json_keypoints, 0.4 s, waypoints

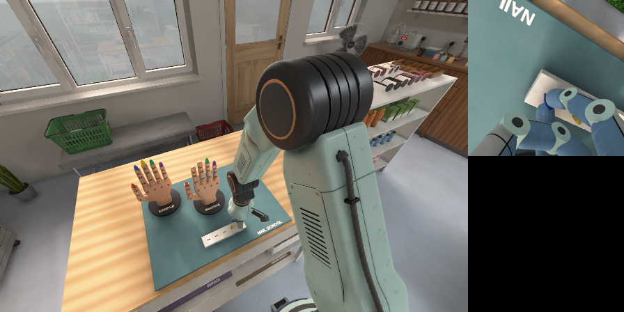R 351 -4 41, 0 0 -100, 0 100 0, 15, tips 0 28 101, 8 4 147, -8 4 147. Base. Camera 47 173 712, 66 -32 -68, -44 -90 0
{"arm": {"points": [350.8, -4.2, 161.1, 351.0, -21.7, 41.1, 351.0, 13.2, 41.1], "thumb": [0.0, 28.2, 101.0], "index": [8.0, 4.3, 147.1], "middle": [-8.0, 4.3, 147.0]}, "base": [0.0, 0.0, 0.000]}

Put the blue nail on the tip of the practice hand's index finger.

{"arm": {"points": [350.9, -4.2, 181.1, 351.0, -14.3, 61.1, 351.0, 5.7, 61.1], "thumb": [0.0, 26.5, 100.2], "index": [2.6, 3.1, 145.0], "middle": [-2.9, 3.1, 145.0]}, "base": [0.1, 0.0, 0.000]}
